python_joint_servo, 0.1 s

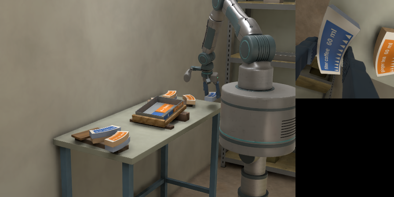R joints 24 55 99 -35 16 68, 574 -281 68, 13 -23 -96, 86 51 -1, 53. Torso joints 304. Camera -1168 1606 704, 75 -61 -25, -63 -77 1
arm.servo_j([0.412, 0.963, 1.726, -0.602, 0.284, 1.189])
arm.gripper.move(0.053)
torso.move(0.304)

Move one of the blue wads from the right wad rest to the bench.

arm.servo_j([0.456, 1.018, 1.733, -0.776, 0.264, 1.478])
arm.gripper.move(0.043)
